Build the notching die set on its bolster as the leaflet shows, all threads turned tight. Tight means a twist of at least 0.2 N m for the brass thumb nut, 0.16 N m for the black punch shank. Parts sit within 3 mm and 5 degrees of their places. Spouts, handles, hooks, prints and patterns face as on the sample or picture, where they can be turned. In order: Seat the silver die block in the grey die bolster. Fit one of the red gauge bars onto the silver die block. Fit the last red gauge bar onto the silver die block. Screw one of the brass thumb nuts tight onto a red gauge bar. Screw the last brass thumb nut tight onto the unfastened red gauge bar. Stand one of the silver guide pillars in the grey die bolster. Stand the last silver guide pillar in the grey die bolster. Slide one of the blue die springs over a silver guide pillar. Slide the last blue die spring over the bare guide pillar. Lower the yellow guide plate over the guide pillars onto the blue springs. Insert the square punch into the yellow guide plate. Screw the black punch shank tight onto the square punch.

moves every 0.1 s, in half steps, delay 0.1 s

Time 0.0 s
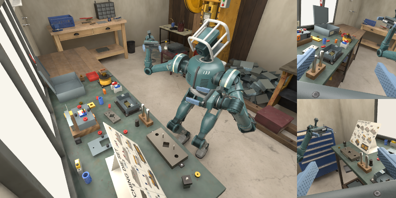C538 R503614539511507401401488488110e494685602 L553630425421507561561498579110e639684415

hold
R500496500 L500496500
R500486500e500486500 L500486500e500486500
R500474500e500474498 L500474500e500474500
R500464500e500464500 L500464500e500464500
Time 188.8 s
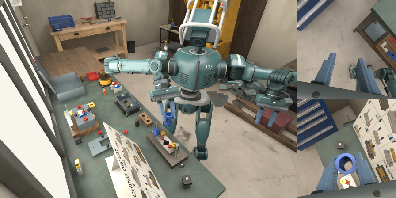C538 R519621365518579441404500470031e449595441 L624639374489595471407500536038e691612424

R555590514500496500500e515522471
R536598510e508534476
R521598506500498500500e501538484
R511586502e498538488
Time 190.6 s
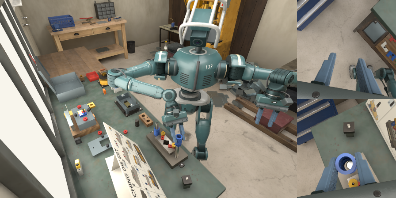C538 R531658368519579441405499468031e452608432 L624639374489595471407500536038e691612424

R500510500
R500510502
hold
R502502502
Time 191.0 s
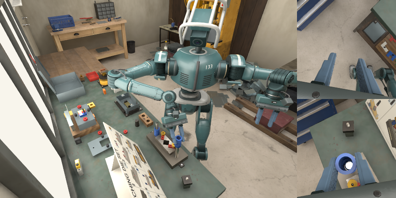C538 R531660368519578441405499468031e452610432 L624639374489595471407500536038e691612424

hold
hold
R500506502
R500516502
R500530502
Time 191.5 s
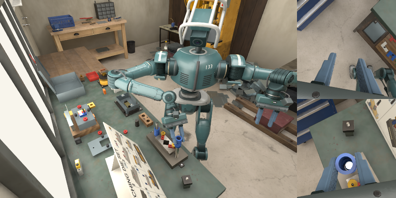C538 R531661368519579441405499468031e452610432 L624639374489595471407500536038e691612424

R500542502
R500550502e503522495
R500554502e503524495
R500554502e504528497 Le500500500
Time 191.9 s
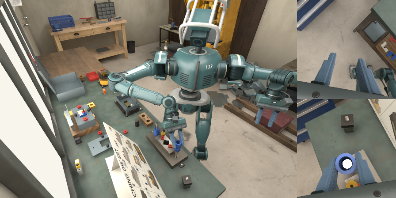C538 R531670368519579441405500468031e453614431 L624639374489595471407500536038e691612424

R500554502e502528498
R500544500
R500534500
R500522500
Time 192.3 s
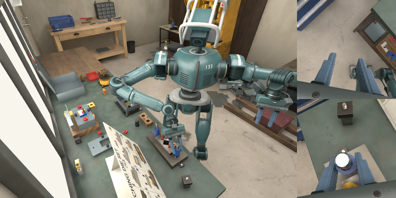C538 R531681368520579441405500468031e453620430 L624639374489595471407500536038e691612424

R500514500
hold
R498508500502500500500
hold
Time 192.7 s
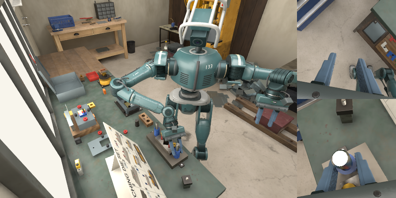C538 R531683368520578441405500468031e454622430 L624639374489595471407500536038e691612424

hold
R498508500500500500519
hold
hold
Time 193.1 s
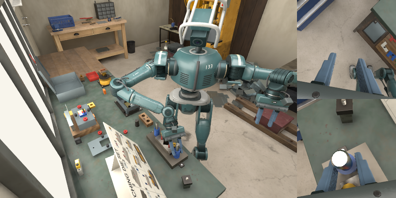C538 R531683368520578441405500468031e453622430 L624639374489595471407500536038e691612424

R500500500
hold
R500500500
R500498500
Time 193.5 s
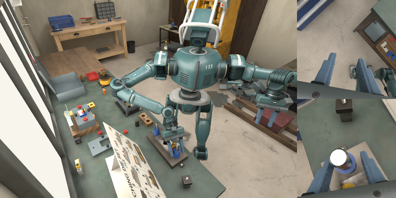C538 R531684368520579442405500468050e453623430 L624639374489595471407500536038e691612424

R500490500
R500478500
R500460500
R500442500
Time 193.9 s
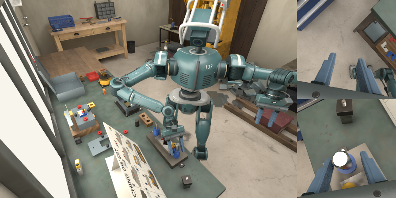C538 R531681368520579442405500468050e453622430 L624639374489595471407500536038e691612424

R500426498e499452504
R496420501
R478428514502504500500
R454444527504510499500
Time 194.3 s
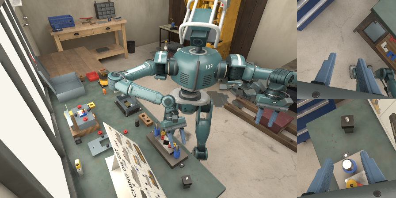C538 R530665369520579441405500468050e452613432 L624639374489595471407500536038e691612424

R430462539504514501500
R414482550504518501500
R407494556502520500500e452502592
R405500556504522501500e455504598
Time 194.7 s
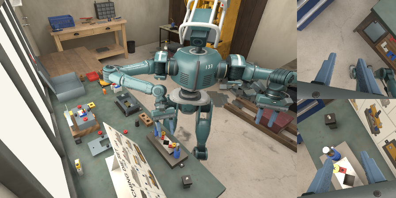C538 R514658378513580442402501479050e443609445 L624639374489595471407500536038e691612424

R406502554504520501500e462510603
R405504556504520501500
R403504557504522501500
R405504556506520499500
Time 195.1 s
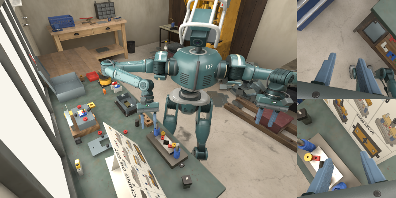C538 R493658391503582443400500495050e435612468 L624639374489595471407500536038e691612424

R407504556506520499500
R405502556504520501500
R405502556504520501500
R405502556504522499500
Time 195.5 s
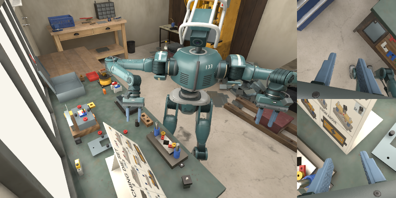C538 R472659403495584445401501510050e434617494 L624639374489595471407500536038e691612424

R405502556504522499500e530528586
R405504556504520501500
R407504558504520499500
R407502558506520499500
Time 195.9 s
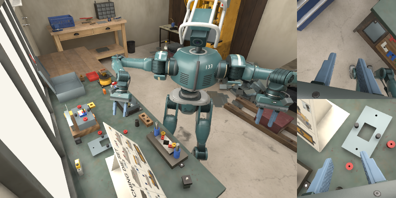C538 R451659416487585449403501526050e440622514 L624639374489595471407500536038e691612424

R405502558506520499500e530514551
R405502558504522499500e528514542
R405502558504522499500e524512532
R407502556504520499500e521510527
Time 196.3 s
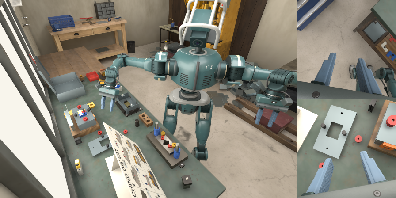C538 R430660429481587455409501541050e447626526 L624639374489595471407500536038e691613424

R407504558504520499500e515504517
R407504558504520499500e510500512
R407502558504520499500e505502505
R407500556504520499500e500498500
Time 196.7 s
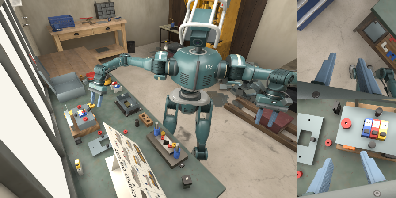C538 R409660442475589461416501554050e451627531 L624639374489595471407500536038e691612424

R407502558504522497500e498496498
R407504558504522497500e495496495
R407506558504520499500e490496488
R409510556504520499500e487492484
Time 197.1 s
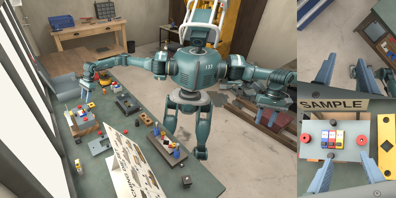C538 R388661454472590467426501567050e450626530 L624639374489595471407500536038e691612424

R412526555504520499500e487496482
R422544549504518499500e486498480
R436564538502514500500e486502480
R452578527502510500500e488510480
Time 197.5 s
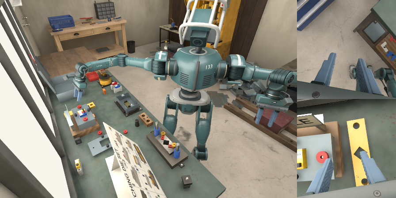C538 R370668466469591473436501577050e447626526 L624639374489595471407500536038e691612424

R471576518
R487564506500504502500
R496546503
R500528500
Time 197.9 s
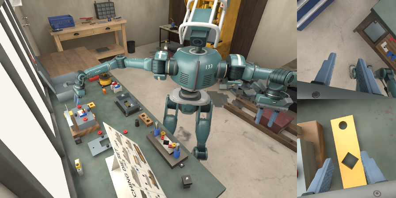C538 R365684469468591475439500579050e445627523 L624639374489595471407500536038e691612424

R500514500
hold
hold
hold
R502506502500500500517
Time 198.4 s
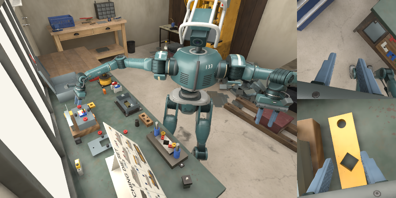C538 R364686469468591475439500579050e445628523 L624639374489595471407500536038e691612424

R505514503
R505526505
R507534505
R505534503
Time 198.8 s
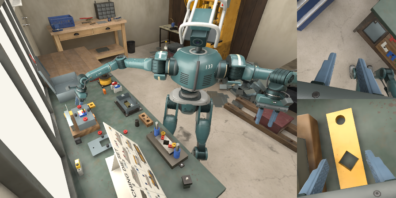C538 R365691470468591475439500579067e446628523 L624639374489595471407500536038e691612424

R502530502
R500524502e499512496
R500516500
hold
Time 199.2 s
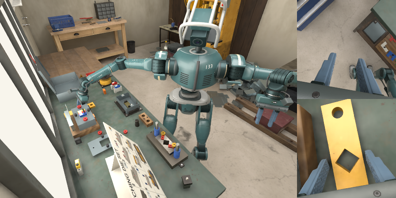C538 R366697470468591475439500579067e446630523 L624639374489595471407500536038e691612424

hold
R500500500
hold
R500500500500500500460
R500500500500500500460
R500500500500500500460
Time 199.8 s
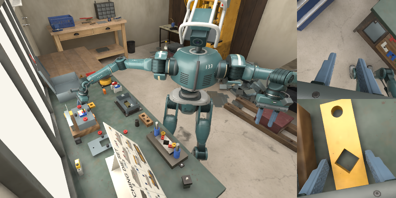C538 R366697470468591475439500579066e446630523 L624639374489595471407500536038e691612424

R500500500500500500460
R500500500500500500490
R500500500500500500490
R500500500500500500490
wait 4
R500490500
R500478500
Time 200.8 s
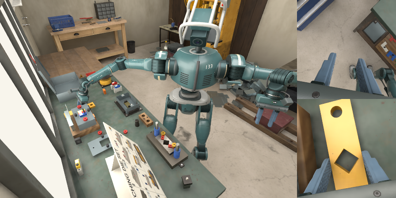C538 R366697471468591475439500580056e446630523 L624639374489595471407500536038e691612424

R502454498
R503430493
R506408497e504490511
R506402497
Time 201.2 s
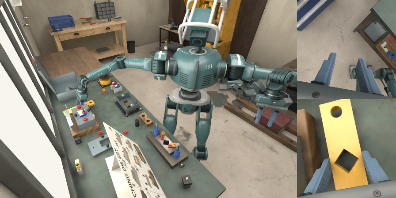C538 R366690470468592476439500580056e446628524 L624639374489595471407500536038e691612424

R507402495498498500500
R511406494498496500500
R516406489498496502500e501490504
R522406488498494502500e500496502
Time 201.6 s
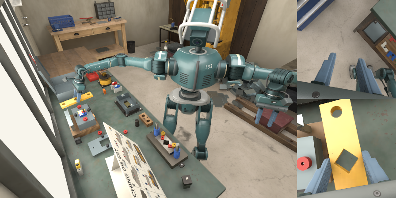C538 R367670470469592475438500579056e447624526 L624639374489595471407500536038e691612424

R528408485498492502500
R537414479498490502500
R553420470498486500500
R568428461498480500500e503498504
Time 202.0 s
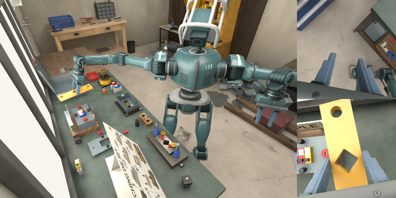C538 R373652467470592474434500575056e447622526 L624639374489595471407500536038e691612424

R583450454498476502500e505506507
R594472448498474500500e508508511
R598486447498472500500e508508511
R598490447498472500500e505510505
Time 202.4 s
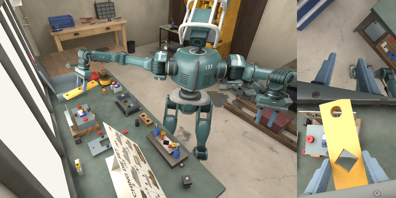C538 R391643457475592469422500563056e448623527 L624639374489595471407500536038e691612424

R600492447498472500500e502506502
R600492447498472500500e497502494
R600492447500472500500e492502491
R602492447500470500500e489498486
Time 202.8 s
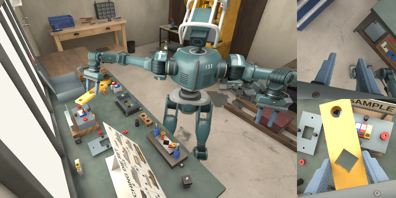C538 R412642445482592464411500545056e448624528 L624639374489595471407500536038e691612424

R600492447498470498500e486496480
R600492447498472498500e481498473
R600492447498472500500
R600490447498472500500
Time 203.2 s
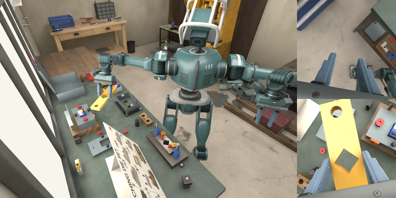C538 R433642434490592461403500525056e445623523 L624639374489595471407500536038e691612424

R598492449498472500500
R600494449498472500500
R598492449500472500500
R598492449500472498500
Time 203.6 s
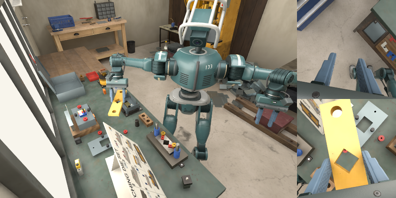C538 R455642422498591460400500503056e439619512 L624639374489595471407500536038e691612424

R598492449498472498500
R598492449498472500500
R596492450498472500500
R598492449498472498500e499474394
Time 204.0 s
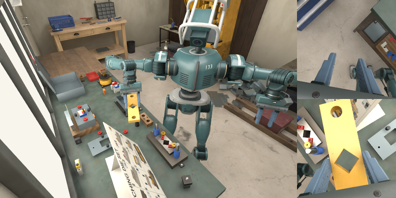C538 R477642411507592461402500482056e434615493 L624639374489595471407500536038e691612424

R599492451498474498500e507470393
R597492452498474500500
R597502452498472500500
R593514452498472498500
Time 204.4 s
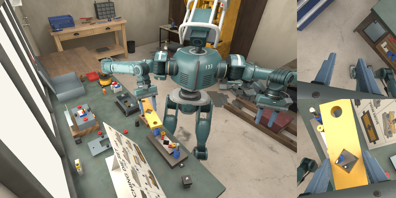C538 R498642400515592463407500462056e435610468 L624639374489595471407500536038e691612424

R581532457498476498500
R567550465500482500500
R541556478500488500500e517514460
R519552490e504516487
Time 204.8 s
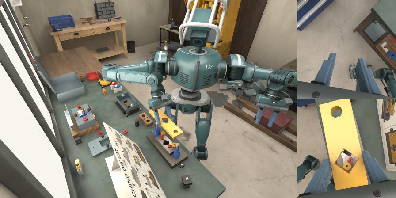C538 R517651391522592467416500446056e441611448 L624639374489595471407500536038e691612424

R504536497e500514498
R498520500498500500500e498510502
R496506501e499504504
Re499498504
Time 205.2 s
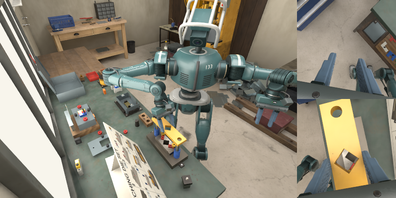C538 R520661389523591467417500444056e442614446 L624639374489595471407500536038e691612424

R498492500
hold
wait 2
R498496500
R495502497
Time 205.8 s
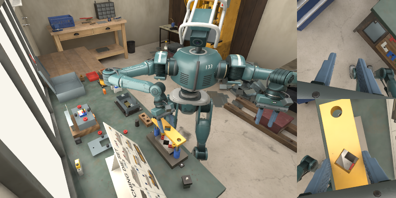C538 R519661389523591467417500444056e442614446 L624639374489595471407500536038e691612424

R495506497
R498506498
R498506500
R500506500
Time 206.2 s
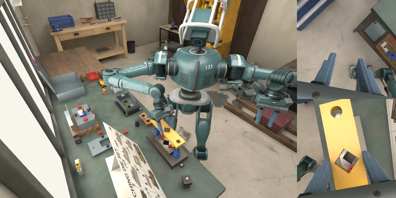C538 R519663388523591467417500444056e442615446 L624639374489595471407500536038e691612424

R500504502
R500500502
hold
hold
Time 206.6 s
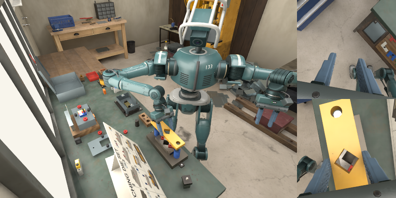C538 R518666388523591466417500444056e442616446 L624639374489595471407500536038e691612424

R500494502
hold
R500494502
R500498502
R500508502
R500520502
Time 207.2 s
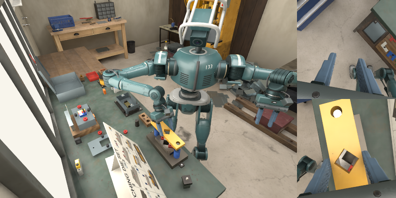C538 R518666388523591467417500444056e442617446 L624639374489595471407500536038e691612424

R500528500
R500528502
R500520502
R500512502
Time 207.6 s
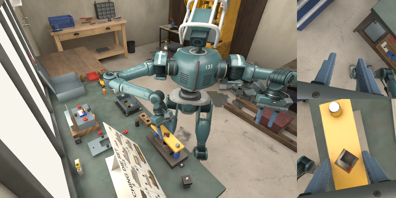C538 R518673388523591467417500444056e442620446 L624639374489595471407500536038e691612424

R500506502
R500500502
hold
hold
R500504500500498500518
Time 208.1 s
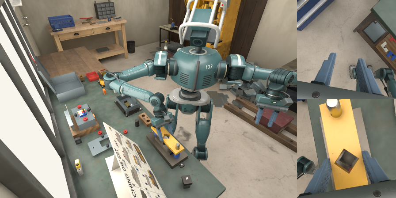C538 R519676388523591466417500444056e442621446 L624639374489595471407500536038e691612424

hold
R500502502500500500500
hold
hold
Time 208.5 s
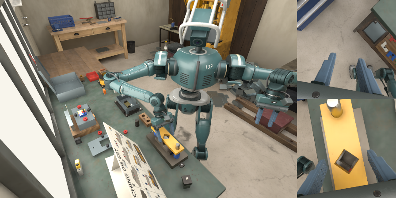C538 R519676388523591466418500443074e442621446 L624639374489595471407500536038e691612424

hold
R500498500
R500488500
R500472498
R501456496e501476496
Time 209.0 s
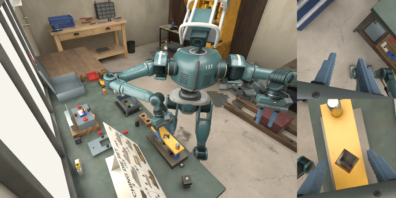C538 R519675388523591466418500443074e442621446 L624639374489595471407500536038e691612424

R507448480500506500500e509472480
R516450456500512500500e523474461
R526462434500516500500
R533476417500520500500
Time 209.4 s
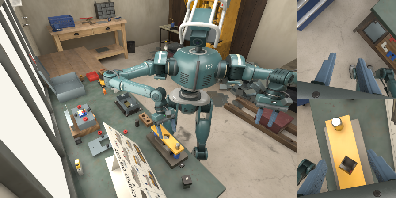C538 R520665383522591465415500447074e444615442 L624639374489595471407500536038e691612424

R536486406500522500500
R535494404500524500500
R535500404498524498500
R537504404498524500500
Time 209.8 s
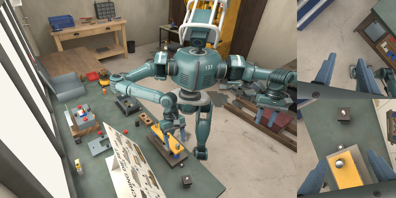C538 R528661364516592463408500462074e457614426 L624639374489595471407500536038e691613424

R534514408498524500500
R531526415498522500500
R526538430498518500500
R518546452498512500500
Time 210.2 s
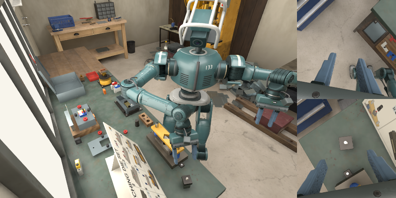C538 R535664344509591461402500478074e473615414 L624639374489595471407500536038e691613424

R507544474498506500500
R502532489e509510496
R501518496
R500508500
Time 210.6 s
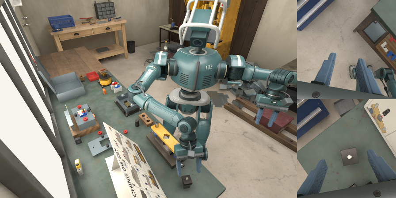C538 R538673337506591460401500484074e480619411 L624639374489595471407500536038e691612424

hold
hold
R498506500500500500482
R498516498
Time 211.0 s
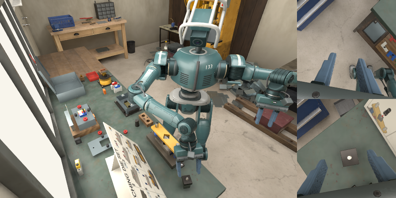C538 R538674337506591459401500484074e480619411 L624639374489595471407500536038e691612424

R498532498
R498540498
R498540498
R498538498
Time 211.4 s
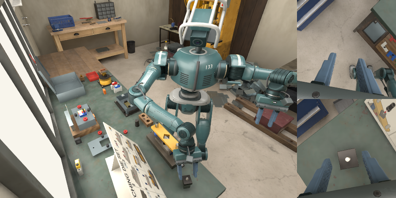C538 R538681336506591460401500484056e481622411 L624639374489595471407500536038e691612424

R500528500500502500500
R500518500
hold
hold
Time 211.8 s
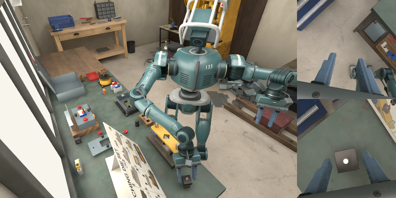C538 R537686336506591460401500485056e481625411 L624639374489595471407500536038e691612424

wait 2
R500500500500500500460
R500500500500500500460
R500500500500500500460
R500500500500500500460
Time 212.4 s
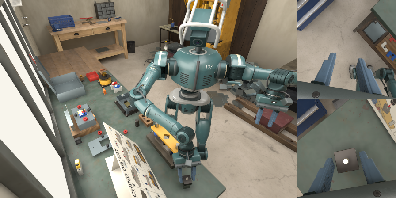C538 R537686336506591460401500485042e481626411 L624639374489595471407500536038e691612424

R500500500500500500490
R500500500500500500490
R500500500500500500490
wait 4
R500492500
R500480502
R507460505500498498500
